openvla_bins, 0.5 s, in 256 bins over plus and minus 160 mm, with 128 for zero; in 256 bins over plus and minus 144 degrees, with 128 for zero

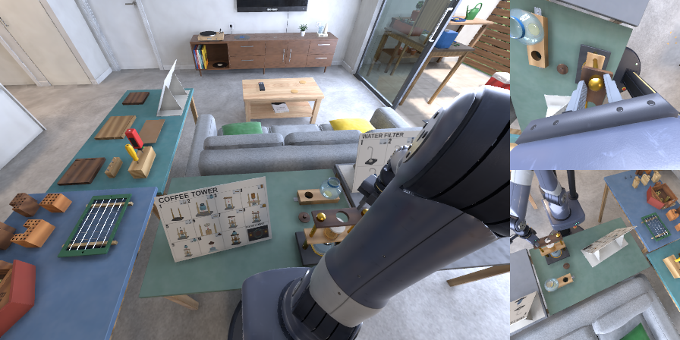R 362 134 612, 0 67 74, 58 60 -54, 34. Base. Camera 845, 0 -66 -75

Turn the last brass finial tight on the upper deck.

128 129 128 128 142 144 1 128 128 128
